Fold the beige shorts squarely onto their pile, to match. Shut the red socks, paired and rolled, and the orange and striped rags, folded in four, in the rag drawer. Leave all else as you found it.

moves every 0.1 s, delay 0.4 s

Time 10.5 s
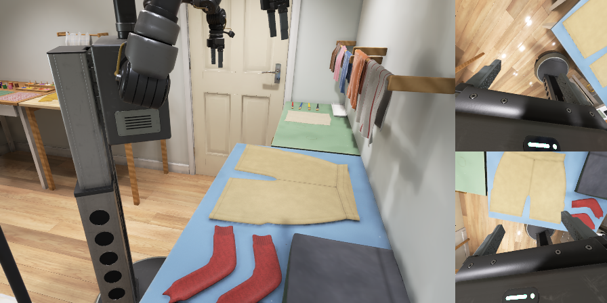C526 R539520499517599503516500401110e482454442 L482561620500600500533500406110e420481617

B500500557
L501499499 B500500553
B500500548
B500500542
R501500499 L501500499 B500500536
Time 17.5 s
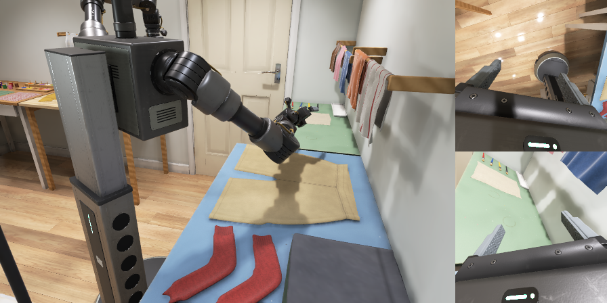C526 R598614585567524570564434461110e543601471 L408561636500600500574500433110e354480604

R502498481504522519500e497496514
R505502474505525520500e497497511
R508508468507527521500e497499508
R511513461508529522500e497501504
R512517456508531522500e498502501
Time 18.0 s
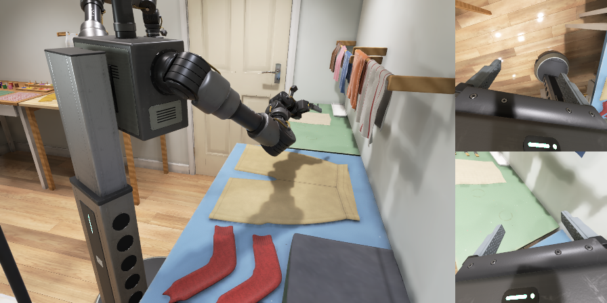C526 R598611580577543548564455438110e542599478 L408561636500600500574500433110e354481604

R509519454508532521500e498503499
R506520455507531519500
R503519458506529517500
R501517462505526515500
R499515467504523513500
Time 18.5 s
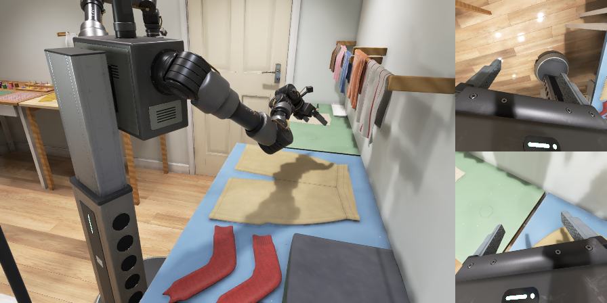C526 R603617560571569516533487406110e540600481 L408561636500600500574500433110e354481604

R497513471503520511500
R496511476502518509500
R496509480502515507500
R497506485501512506500e499503497
R497504489501508504500e498503498
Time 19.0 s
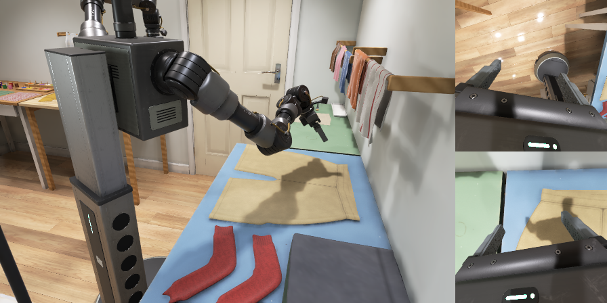C526 R604625543555583497495499400110e539601480 L408561636500600500574500433110e354480604

R498502494500505503500e499501499
R499501497
hold
R500500500
hold
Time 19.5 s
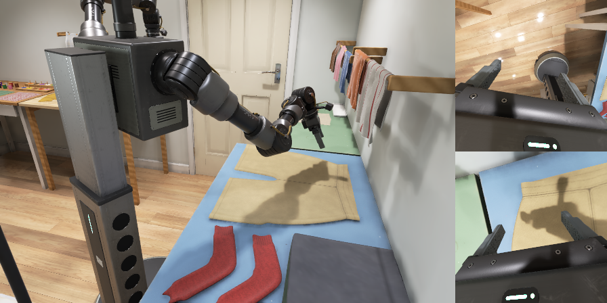C526 R602628535545589488474500403110e539602479 L408560636500600500574500433110e354480604

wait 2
L499500501
L497501502500500499500
L493503503500500497500
L490505505500501496500
L487507507500501495500
L485509508500501494500
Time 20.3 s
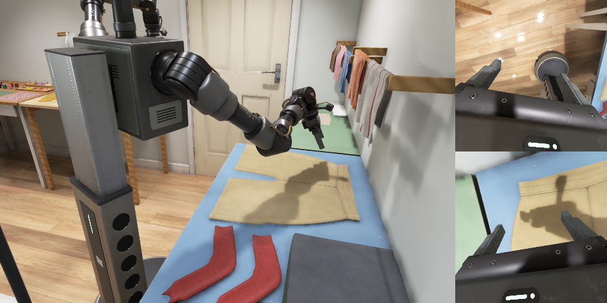C526 R602629535543589487473500404110e539602479 L407561636500600500574500433110e354481604

L483511508500502493500e471515499
L482514508501502492500e468518498
L482518507501503490500e465524499
L483522506500503489500e463531500
L485526505500504488500e464536500
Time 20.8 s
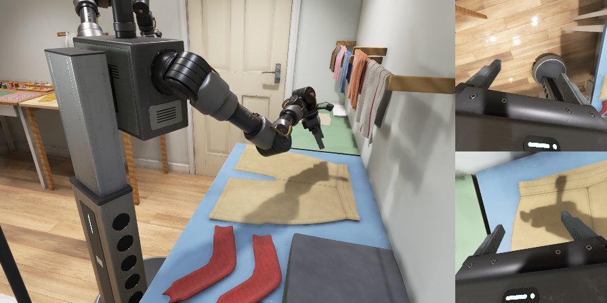C526 R602629535543589487473500404110e539602479 L401565640510600500572493431110e343487604

L489530504501504488500e465541500
L495534501501505486500e466547500
L500536498501506485500e468552499
L507540495501507484500e473559500
L516541492502508483500e479564500
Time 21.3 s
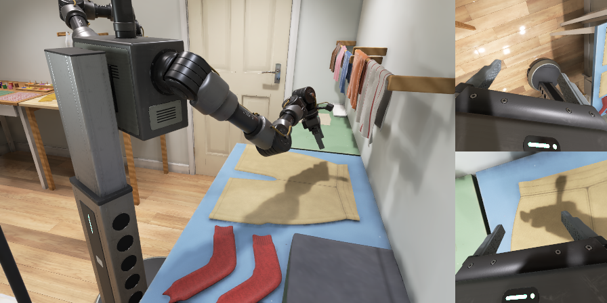C526 R602628535543589487473500404110e539602479 L393576643528596499565480427110e325502604

L525542489502509483500
Re500500499 L535540487503509482500e493571502
L542538488504508482500e501575502
L547535490505507483500e510574503
L551533495506505485500e520572504
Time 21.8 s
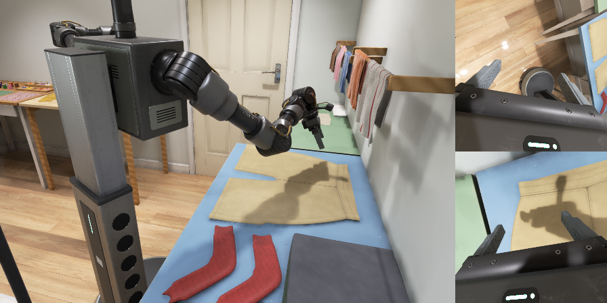C526 R602628535544589487473500404110e539602479 L397593641551586497550467420110e314525604

L553533500506503487500e528570503
L554534504506501490500e536567503
L554534506505500493500e543562502
L555535505505500496500e550558501
L557534501505500498500e556552499
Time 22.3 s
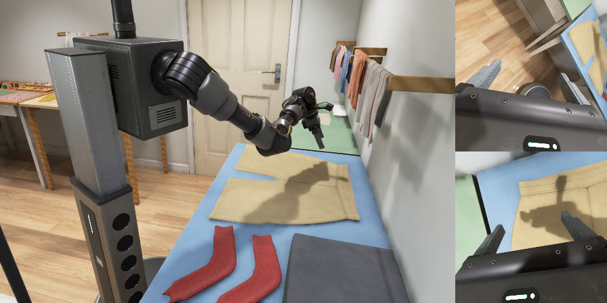C526 R602628535544589487473500404110e539602479 L422613636574567495528463412110e319568605

L561533496504502500500e560546498
L563529489504504501500e563539497
L565525482504506502500e566533496
L567520475505507503500e567526493
L566515470506508503500e567520492
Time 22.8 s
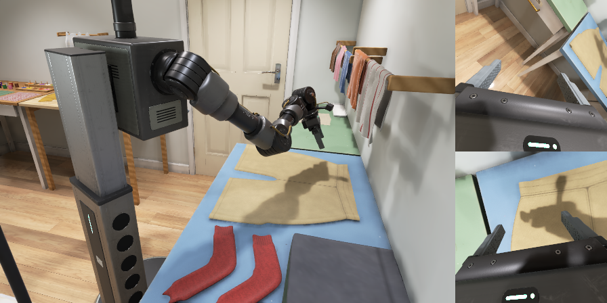C526 R602628535544589487473500404110e539602479 L447628638579562499524468408110e338591606

L565510466506510503500e566514490
L562506463506511503500e565509489
L558501462507512503500e561503488
L554498460507512503500e558500487
L549495461507512503500e553496487
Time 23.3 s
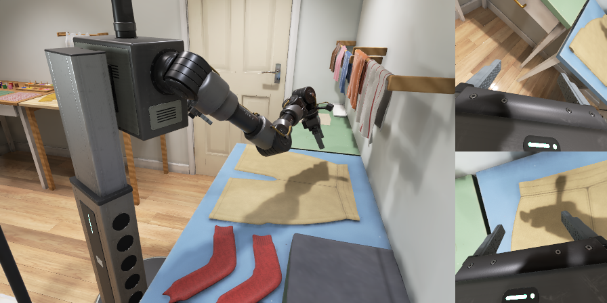C526 R602629535544589487473500404110e539602479 L484639625576565493511477403110e378608603

L544493461507512503500e549494486
L539492463507511503500e544493486
L533492466506510502500e538493487
L528492470506509502500e533492488
L523492474505508501500e527492489
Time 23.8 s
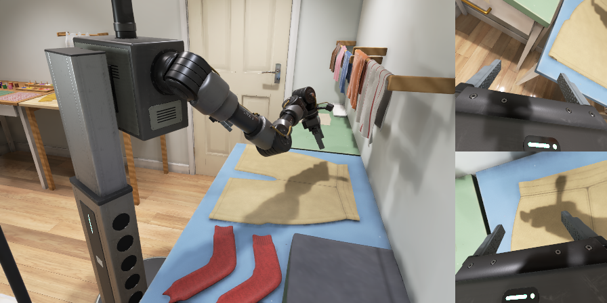C526 R602628535544589487473500404110e539602479 L510638606570570486491489401110e406607597

L518493479505507501500e521493490
L513494484504505501500e516495493
L509495488502503501500e511496495
L505498493501502500500
hold
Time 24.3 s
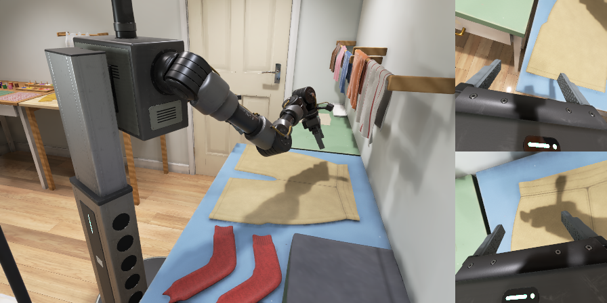C526 R602628535544589487473500404110e539602479 L523635592566573482477497403110e420604592

hold
hold
hold
R517508496500500500479 L505507498500500500478
R533516492501500500461 L509515497500500499460
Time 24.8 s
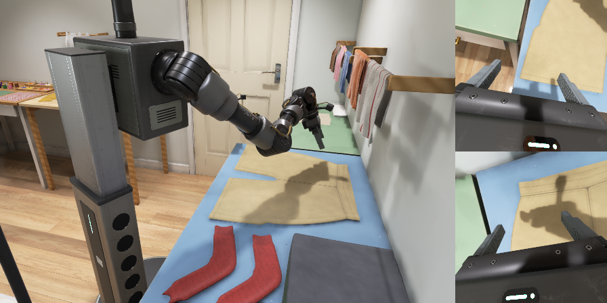C526 R602628535544589487473500404110e539602479 L526634588565574482473500404110e425603589

R542521490501500501500 L512519496
R539521492501500501460 L511518497500499499460
R534520493500500501470 L510516496499499498472
R530518494500499500475 L508516497499500498477
R525517495501499500500 L507515498
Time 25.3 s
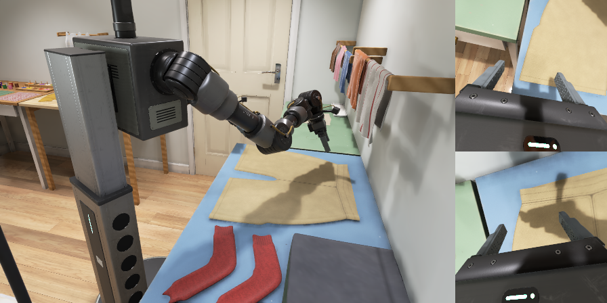C526 R612634532543590488473500404087e540600481 L529638587565574482473500404083e425603588

R521518496501500500497 L506514498500500499496
R514518497 L504513498500499498500
R509516498500500500500 L502512499
R504516499 L500512500
R501516500 L500511500
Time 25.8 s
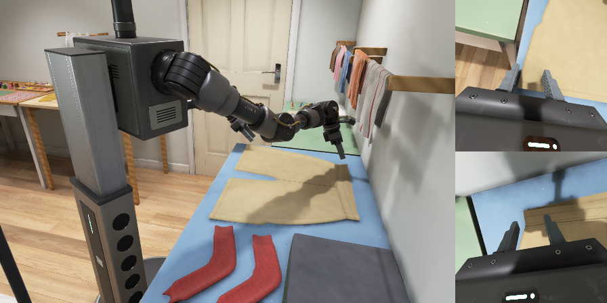C526 R625642530542590488473500404045e543593486 L533646586567572481473500404041e427605585

R500516501 L500510500
R500513500 L500509500
R500510500 L500507500
R500507500 L500505499
R500504500 L500503499
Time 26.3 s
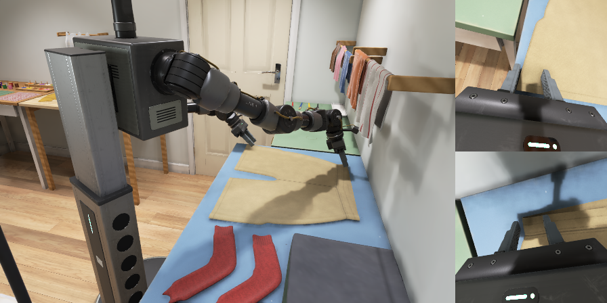C526 R629652529541590488473500404045e544586491 L534652586568571482474500404042e426606583

R499503500
L500502500
R500502500
R500502500501500501500
hold
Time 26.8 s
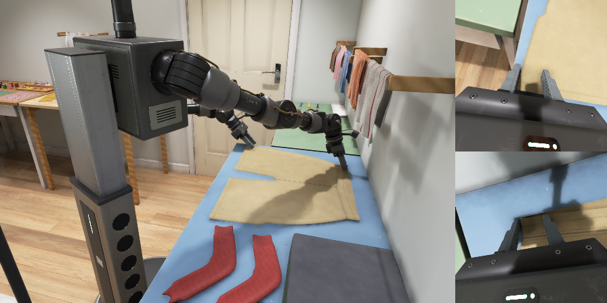C526 R629655529542590488473500404045e544584493 L534654586568571482474500403041e426607583

hold
hold
R500502499500500500494 L500502499500500500494
R499502497500500500487 L499502497500500500488
R499502496 L499502497
R499502497500500500494 L499502497500500501490
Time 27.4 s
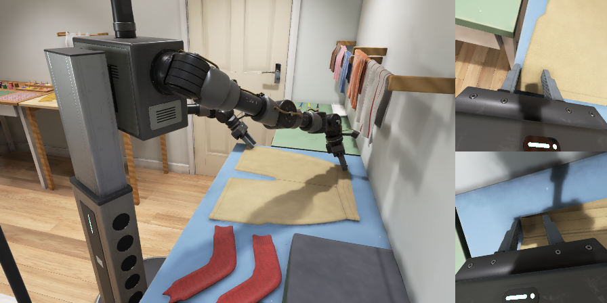C526 R629655529541591489473501404045e545584493 L534654586568571482474500403041e426607583

R500502496 L499502497
R500502496500500500493 L499502497500500500493
R499502496 L499502497
R499502496500500500494 L499502497500500501494
R499502496 L499502497
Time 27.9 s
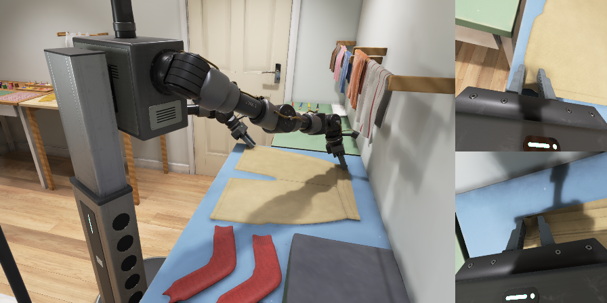C526 R628655528541590489473500404026e544587491 L534654585568571481474500403025e426607582

R500502496500500501495 L499502497500500501496
R500502496 L499503497
R500502496 L498503497
R499502496 L498503497
R499502495 L498503497
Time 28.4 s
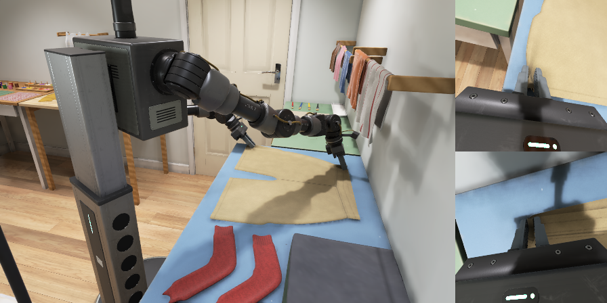C526 R628655526542590489473500404009e543590488 L534654583568571481474500403009e425608582

L499503497
hold
hold
hold
hold
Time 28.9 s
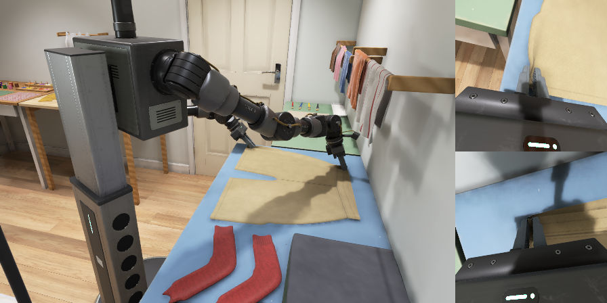C526 R627655525541591489474501404009e543592486 L533654582568571481474500403009e424609581

R500497498500500499500 L499495498500500499500
R499492497499500498500 L498487496500500498500
R499487495499500498500 L497478493499500497500
R498483494499500497500 L497472491499500496495
R498480493499500497500 L496467489499500495500
R497479492499500496500 L495463486498500495500
R498478490499501496500 L495462483498501494500
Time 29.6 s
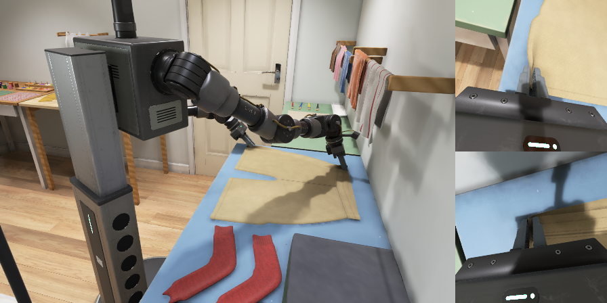C526 R627653524542590489474500404008e542595483 L533651580570569481474500403007e423611581

R497479489499500496500 L495464481498501494500
R496480489499500496495 L494465480498500494500
R496480488499500496500 L494466479498500494500
R496481487498500497500 L494467478499500494500
R497481487498500497500 L493468477499501495500
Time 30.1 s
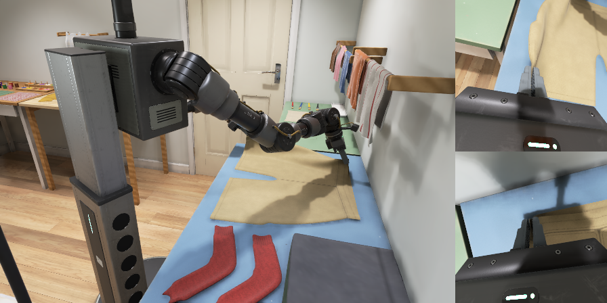C526 R626643520548587487473501404007e542600475 L531634574575562479474500404003e420613580

R497487489499500497500 L494476482499500496500
L497488491499500498500
hold
R500500501
hold
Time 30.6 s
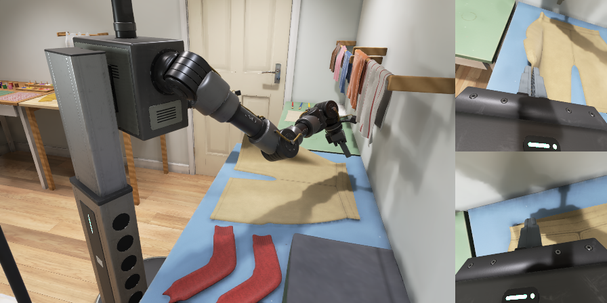C526 R624633514553584486474500404000e543603466 L527617563581555478474500404003e420615577

hold
hold
hold
hold
hold
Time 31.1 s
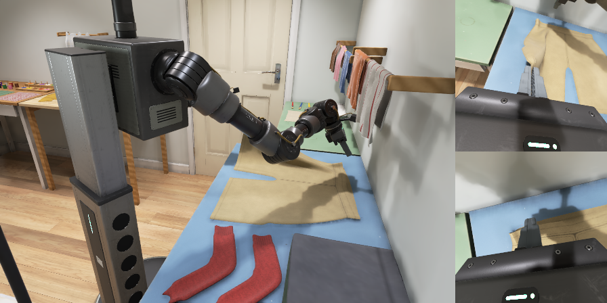C526 R624633514554583486474500404000e543603466 L527616562581554478474500404003e420615577

hold
R498503511501500504527
R497506522502500507540
R496509529503500509540
R496511526503500510540
R496513522502500510540
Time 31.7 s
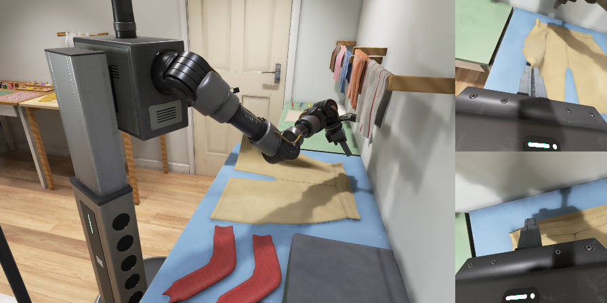C526 R624633514554583486474500404000e543603466 L527616562581554478474500404003e420615577

R496514518502500509540
R496516513503500509529
R496517510503500509500
R497521506502500506500
R497524503
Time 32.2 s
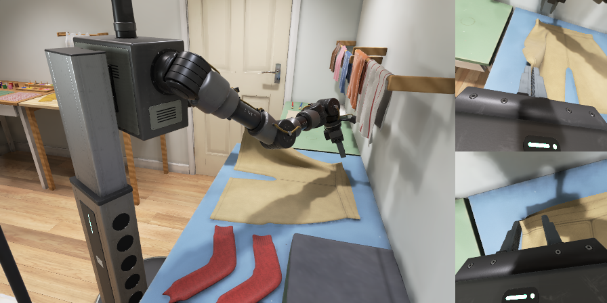C526 R622639526538592489473500404055e542596483 L527616562581554478474500403003e420615577

R498525501
R499522500
R500516501500500500500
R500511500
R500506500
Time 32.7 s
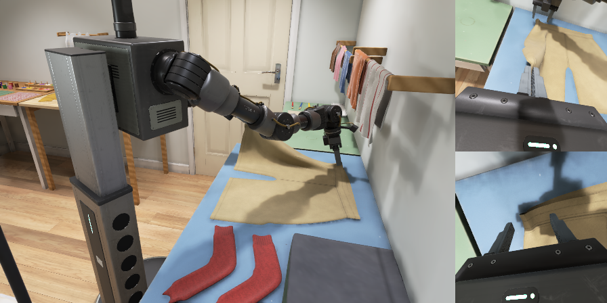C526 R621649529530595492473500404070e542592488 L527616562581554478474500404003e420615577

R499504500
R499502500
hold
hold
R500502499500500500493
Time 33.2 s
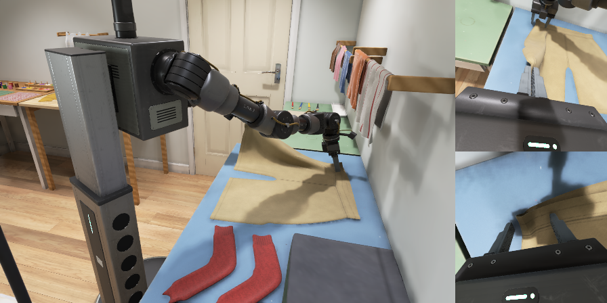C526 R621655529530595492473500404070e542591490 L527616562581554478474500404003e420615577

R499502497500500500486
R499502496
R499502497501500500489
R499502497
R499502497500500500493
R499502496
